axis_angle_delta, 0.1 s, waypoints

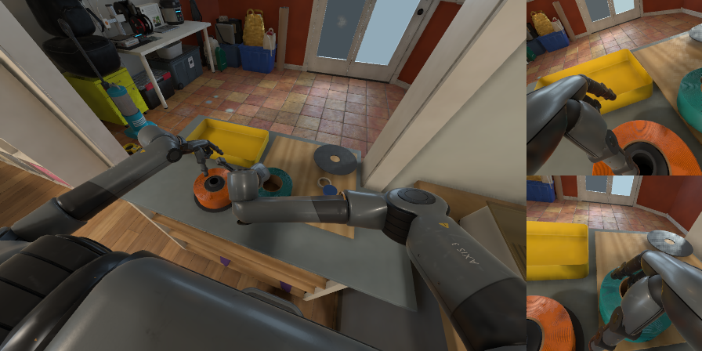R 483 201 923, 19 41 -89, 89 -45 -1, 63, tips 17 -9 123, 28 97 126, 6 44 75, -13 40 67. L 503 366 932, 1 -36 -93, -100 -7 1, 69, tips 16 11 122, 29 -104 124, 6 -44 74, -13 -40 66. Base. Camera 122 25 1438, 59 20 -78, 32 -95 0

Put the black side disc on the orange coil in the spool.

right position: 6.7 -7.2 -1.0; rotation: -0.05 0.10 -0.99 2.0; gripper: 6.2; thumb: 0.0 0.0 0.0; index: 0.1 0.3 -0.1; middle: 0.0 0.1 0.1; ring: 0.0 0.0 0.0
left position: 5.8 -7.5 -1.0; rotation: -0.98 -0.12 -0.18 3.2; gripper: 6.7; thumb: 0.0 0.0 0.1; index: 0.0 0.1 0.0; middle: 0.0 0.0 0.0; ring: 0.0 0.0 0.1
base: 0.0 0.0 0.0
